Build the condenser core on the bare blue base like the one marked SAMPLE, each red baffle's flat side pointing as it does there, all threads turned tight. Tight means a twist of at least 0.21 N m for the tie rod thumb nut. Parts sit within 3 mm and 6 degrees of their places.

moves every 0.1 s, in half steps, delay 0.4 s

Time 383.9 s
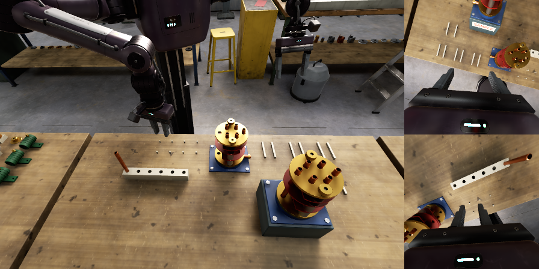C548 R455628368500600500407500536030e391526376 L576599406505592461401500488082e594531504

R399512477
R415514482499502502500
R437514487
R465514493
R488514499e500506497
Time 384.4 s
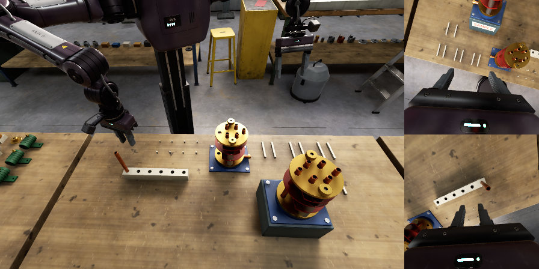C548 R425631361501600500408501539030e365537392 L576599406505592461401500488082e594531504

R499512502e503504492
R500506503e505502494
Re505500494
hold
hold
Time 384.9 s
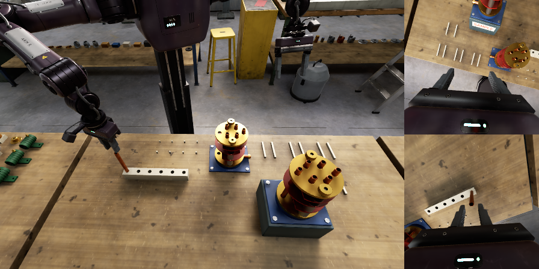C548 R413636358500600500408500539030e358543401 L576599406505592461401500488082e594531504

hold
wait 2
R502500501
R503500502
hold
hold
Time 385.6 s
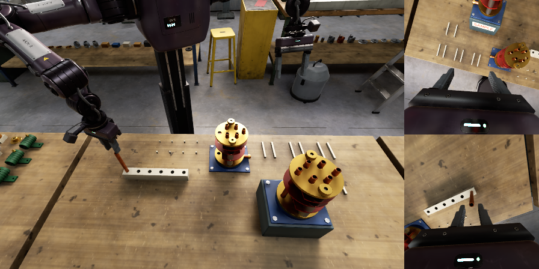C548 R413636358500600500408500539030e358543401 L576599406505592461401500488082e594531504

hold
R500508503
R499520502500502500500
R499526502
R499528504
R499526504
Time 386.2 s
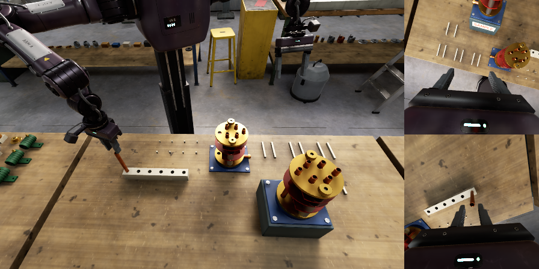C548 R414637358500600500408500539030e358543400 L576599406505592461401500488082e594531504

R499520502500500500500
R499510502
hold
hold
R500498503500500500470
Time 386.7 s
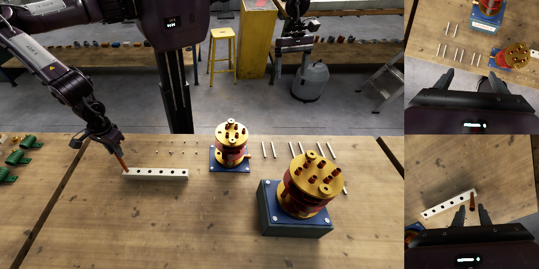C548 R414644359500600500408500540030e359543398 L576599406505592461401500488082e594531504

hold
hold
hold
hold
hold
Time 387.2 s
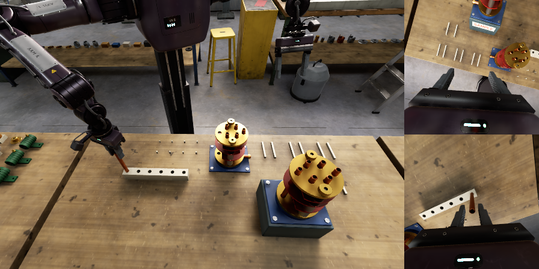C548 R414645358500600500408500540030e360544398 L576599406505592461401500488082e594531504

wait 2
R499488502
R499474502
R500452503
R502434504
R518428506500496500500
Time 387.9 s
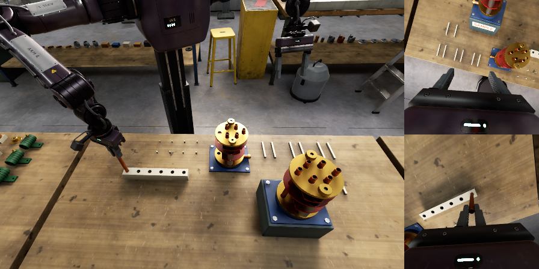C548 R414645358500600500408500540013e360544398 L576599406505592461401500488082e594531504

R538432509500492500500
R567444514500488500500
R588456520500484500500
R600460521500482500500
R603460524500482500500e573448438
